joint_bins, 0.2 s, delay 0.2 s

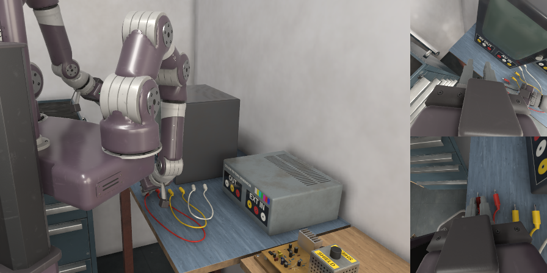R joints -11 35 79 76 -46 -53 -9, 342 -2 20, 33 65 -69, 89 -45 0, 11. L joints 7 -19 55 127 -20 -30 8, 401 192 266, 72 -8 -69, -12 -99 0, 26. Torso joints 787. Base. Camera -514 -676 585, 83 44 -33, 48 -88 3

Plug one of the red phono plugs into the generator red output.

131 110 133 144 148 124 129 1 97 130 130 126 134 128 125 71 128 128 128 128
